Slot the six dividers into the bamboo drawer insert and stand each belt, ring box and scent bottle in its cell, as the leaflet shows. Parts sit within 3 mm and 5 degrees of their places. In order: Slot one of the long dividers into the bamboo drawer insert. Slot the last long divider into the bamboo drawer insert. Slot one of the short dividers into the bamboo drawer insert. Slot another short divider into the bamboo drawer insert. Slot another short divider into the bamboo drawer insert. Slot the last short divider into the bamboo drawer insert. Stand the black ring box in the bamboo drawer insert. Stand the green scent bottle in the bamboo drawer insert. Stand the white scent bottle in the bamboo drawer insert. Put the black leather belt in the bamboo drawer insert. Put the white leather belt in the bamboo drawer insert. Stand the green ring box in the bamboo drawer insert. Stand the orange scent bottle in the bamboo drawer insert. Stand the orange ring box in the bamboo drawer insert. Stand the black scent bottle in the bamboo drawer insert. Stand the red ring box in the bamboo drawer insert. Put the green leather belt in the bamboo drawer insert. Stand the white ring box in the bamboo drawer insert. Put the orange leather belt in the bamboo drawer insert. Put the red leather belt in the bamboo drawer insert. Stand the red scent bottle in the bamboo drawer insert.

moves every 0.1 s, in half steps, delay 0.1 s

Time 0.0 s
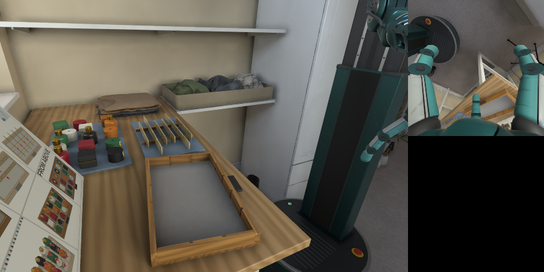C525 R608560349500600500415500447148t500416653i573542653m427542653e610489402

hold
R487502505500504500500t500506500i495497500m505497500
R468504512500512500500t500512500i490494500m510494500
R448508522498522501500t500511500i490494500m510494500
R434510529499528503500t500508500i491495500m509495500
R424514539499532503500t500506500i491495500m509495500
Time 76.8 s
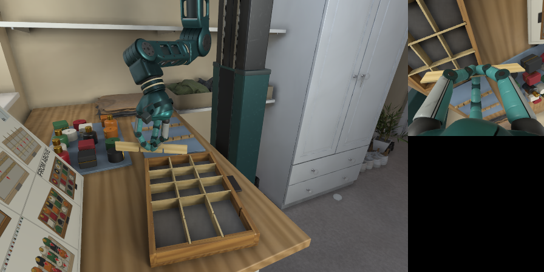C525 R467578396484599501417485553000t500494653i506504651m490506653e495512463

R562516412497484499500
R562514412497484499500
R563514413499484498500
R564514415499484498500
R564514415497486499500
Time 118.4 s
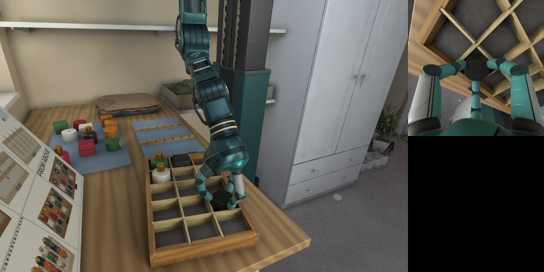C525 R515592363500600500451500587049t500469652i529517652m471517652e494510439

Rt500498500i502501500m498501500
Rt500497500i504502500m497502500
Rt500496500i502501500m498501500
hold
hold
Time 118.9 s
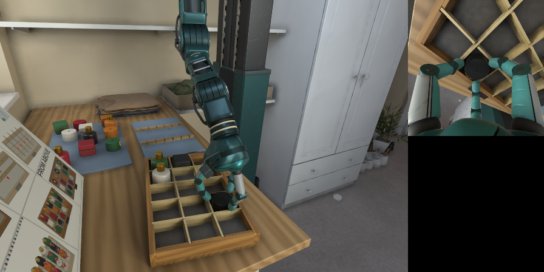C525 R515592363500600500451500587057t500464652i532518652m468518653e494510439

R500496500t500499500
R500480500
R498462501500498500500t500498500i502501500m498501500
R491450505500494500500t500498500
R478448509500488500500m498501500
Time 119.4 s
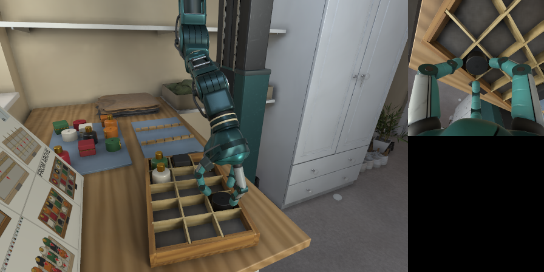C525 R515587363500600500450500587059t500462652i533519652m467519653e493511440

R458462515500478500500
R439480520501470502500
R429490523501464502500
R425492525500462500500
R423494526500462500500
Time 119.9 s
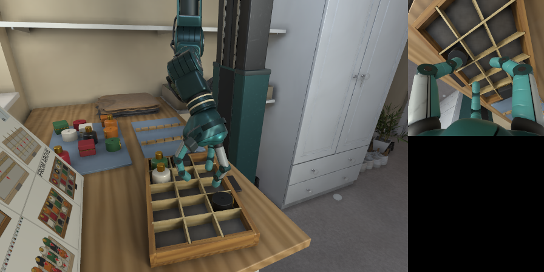C525 R499579369500600499428500569061t500461652i534520652m466520653e490512447

R422496527501464502500
R418498529501464502500
R415500531501464502500
R412504534504462503500
R410506535505462504500
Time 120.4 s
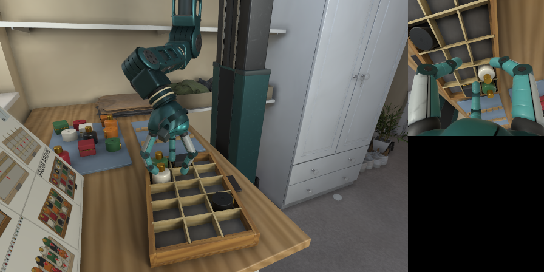C525 R477579378500600499409500542061t500461652i534520652m466520653e486511446

R407508534503464505500
R407510537503464505500
R405512538503464505500
R405512538503464505500
R407514539502462508500
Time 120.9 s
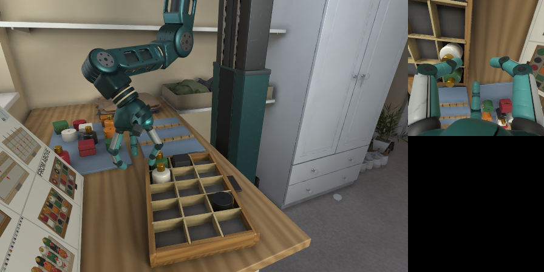C525 R453581388497600499401497510061t500461652i534520652m466520653e478510440

R409514538502462508500
R412514539502464508500
R412510539501464506500
R416508541501462506500
R418504542501462506500
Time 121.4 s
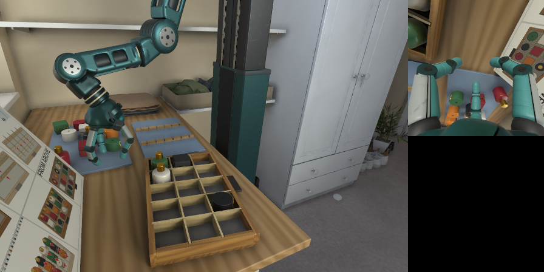C525 R430584398493600497403493476061t500461652i534520652m466520653e466506436

R422500545502464504500
R423496547502464504500
R426492549502462504500
R428488553502462504500
R432482555501464502500
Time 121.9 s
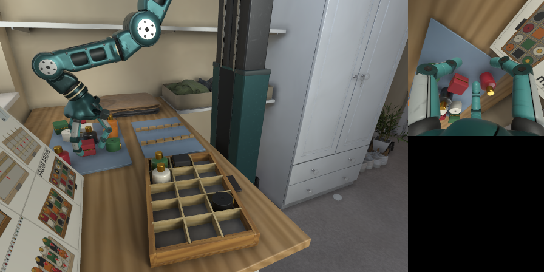C525 R413584410493600494415491448061t500461652i534520652m466520653e456503435

R433478557503464501500
R435474561503462501500
R436468564504462500500
R437460571504464498500
R441456573505464497500
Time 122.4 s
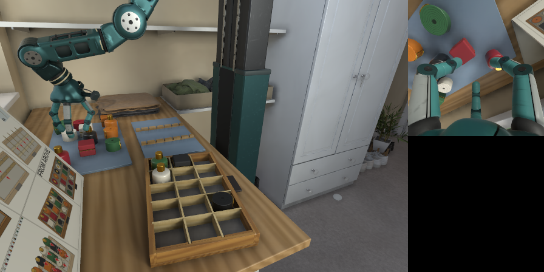C525 R394575428496600493440492421061t500461652i534520652m466520653e445497439

R442452575506464499500
R445452576506464499500
R446452575506464499500
R451454570506464499500
R457460560504468500500
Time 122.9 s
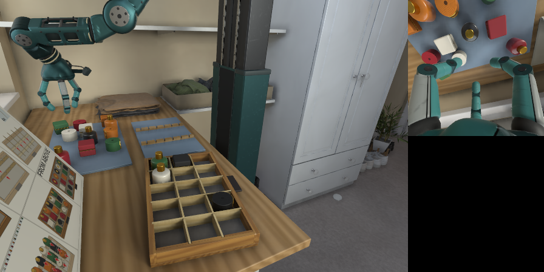C525 R381564447500600497465497406061t500461652i534520652m466520653e440495444

R463466551504472500500
R471474540504478500500
R479482529503484501500
R489490514
hold
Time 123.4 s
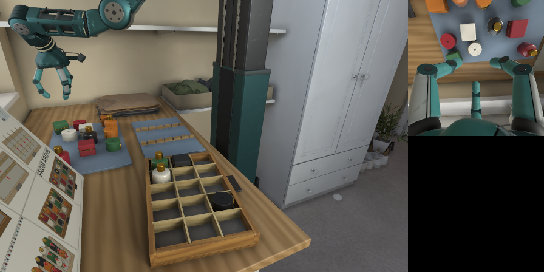C525 R374557458501600499486499401061t500461652i534520652m466520653e436492449

R500500500
hold
hold
R500508500e499508498
R500524500e499522498
R500540500e499536498
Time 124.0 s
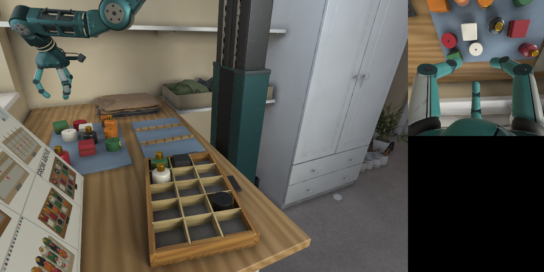C525 R373558458500600499485499401061t500461652i534520652m466520653e436493449

R499550498e499542498
R500552500e499542498
R500546500e499540498
R500538500e500540500
R500536500e500542500
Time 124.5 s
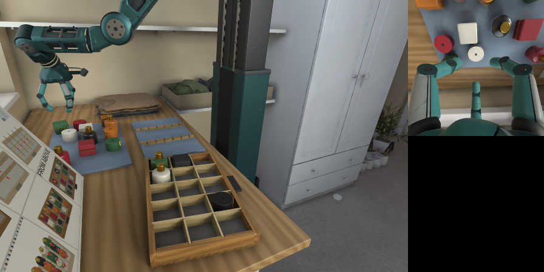C525 R373571458500600499485499401061t500461652i534520652m466520653e436503449

R500540500e500542500
R500540500e500542500
R500530500e502544499
R500514500e502528499
hold
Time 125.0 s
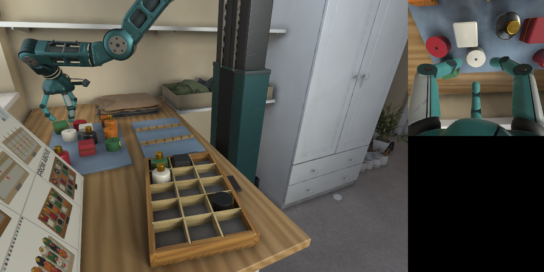C525 R373580458500600499485499401061t500461652i534520652m466520653e436514449

hold
hold
hold
R502520499502498499500
R503538501
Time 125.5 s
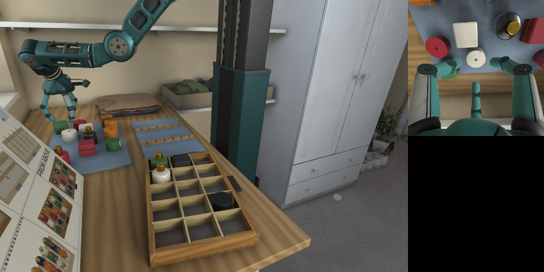C525 R373580458500600499485499401061t500461652i534520652m466520653e436515449

R504550500500498500500
R502552499
R500546500
R500532500
R500516500
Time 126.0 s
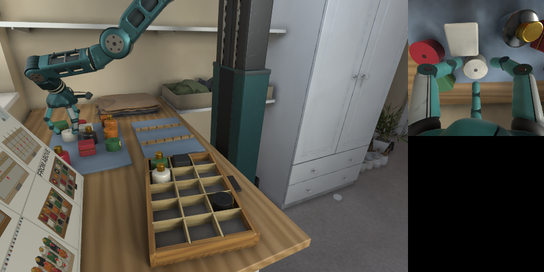C525 R374592458501600500487500401061t500461652i534520652m466520653e433513448

hold
hold
Rt500503500i498499500m503498500
Rt500505500i496498500m505497500
Rt500505500
Rt500505500i496498500m505497500
